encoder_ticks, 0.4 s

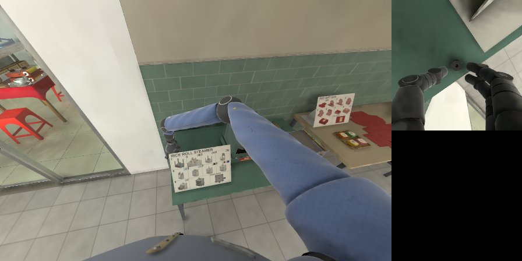R joints 79 -11 -123 64 -58 2 16, 723 245 51, -1 0 -100, -89 45 1, 40, tips 0 -32 176, 15 31 178, -15 30 178. Torso joints 898. Base. Camera 139 7 975, 70 7 -72, 10 -100 0
2943,1926,654,2781,1389,2075,2225,40,0,-32,176,15,31,178,-15,30,178,898,0,0,2048

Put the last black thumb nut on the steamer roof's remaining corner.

2943,1926,653,2779,1388,2076,2224,40,0,-32,176,15,31,178,-15,31,178,898,0,0,2048
